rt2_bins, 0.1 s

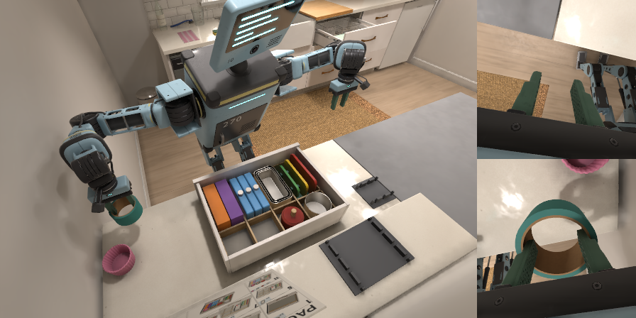R 259 -569 153, 0 0 -100, -15 -99 0, 54. L 300 390 196, 0 0 -100, -14 -99 0, 41. Base. Camera 825 -419 802, -60 32 -73, 52 85 -6

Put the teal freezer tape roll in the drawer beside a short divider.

0 139 143 130 128 128 128 123 128 128 128 128 128 128 161 128 128 128
